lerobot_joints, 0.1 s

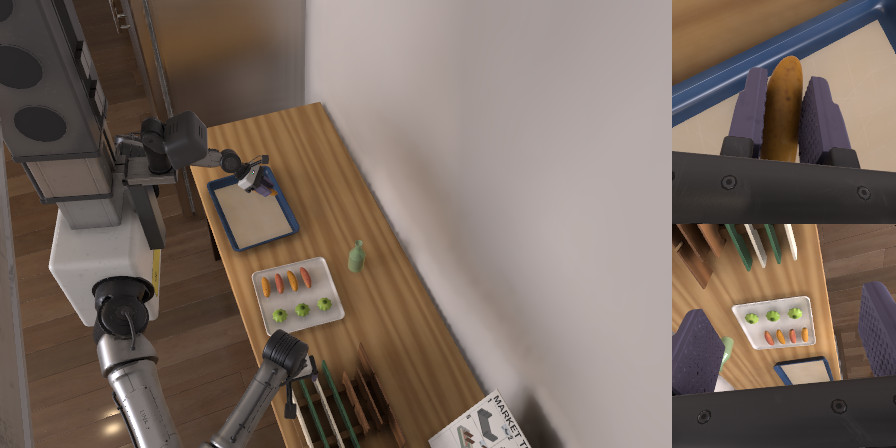R joints 68 74 -57 127 93 -98 133, 395 -347 1278, 5 7 -100, -99 -14 -6, 94. L joints -26 48 8 95 82 -30 137, 389 504 947, 71 -26 -65, -34 -94 0, 25. Torso joints 548. Base. Camera 361 -870 2579, 12 59 -80, 99 -14 5
{"right_j1.pos": 68.3, "right_j2.pos": 74.0, "right_j3.pos": -56.8, "right_j4.pos": 127.0, "right_j5.pos": 92.9, "right_j6.pos": -98.4, "right_j7.pos": 133.2, "right_grip.pos": 100, "left_j1.pos": -26.1, "left_j2.pos": 48.3, "left_j3.pos": 8.2, "left_j4.pos": 95.3, "left_j5.pos": 82.2, "left_j6.pos": -30.3, "left_j7.pos": 136.8, "left_grip.pos": 26, "t1.pos": 547.8, "forward.pos": 0.0, "left.pos": 0.0, "turn_left.pos": 0.0}

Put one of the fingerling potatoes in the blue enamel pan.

{"right_j1.pos": 68.2, "right_j2.pos": 74.0, "right_j3.pos": -56.9, "right_j4.pos": 127.0, "right_j5.pos": 92.7, "right_j6.pos": -98.3, "right_j7.pos": 133.2, "right_grip.pos": 100, "left_j1.pos": -30.6, "left_j2.pos": 48.1, "left_j3.pos": 13.2, "left_j4.pos": 93.2, "left_j5.pos": 82.6, "left_j6.pos": -27.0, "left_j7.pos": 139.4, "left_grip.pos": 0, "t1.pos": 549.3, "forward.pos": 0.0, "left.pos": 0.0, "turn_left.pos": 0.0}
